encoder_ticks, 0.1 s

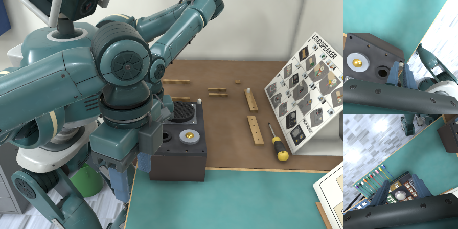R joints 143 60 -114 103 -60 106 45, 382 -312 309, 0 1 -100, 5 100 1, 56. L joints 119 6 -100 115 -66 73 48, 279 -44 151, 0 0 -100, -82 -58 0, 13. Torso joints 320. Base. Camera 559 -591 656, -31 76 -57, 93 38 0
3675,2736,747,3223,1366,3258,2557,56,3401,2118,910,3355,1301,2875,2590,13,320,0,0,2048

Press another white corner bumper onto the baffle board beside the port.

3674,2736,747,3223,1366,3258,2556,56,3398,2117,906,3357,1296,2871,2592,0,320,0,0,2048
